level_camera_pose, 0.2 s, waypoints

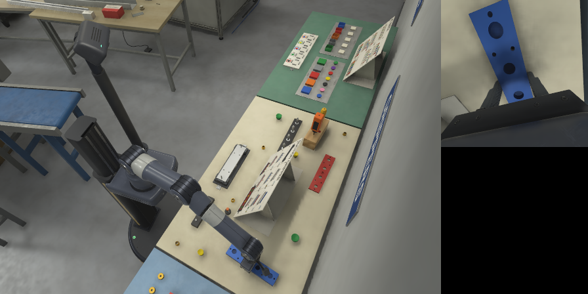R 22 1339 327, -1 100 0, -58 0 -82, 56. Base. Camera 1356, -7 81 59, 100 9 0
R505835332499600500442500418056 B500500500

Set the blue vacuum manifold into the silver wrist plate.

R505835332500600500442500418046
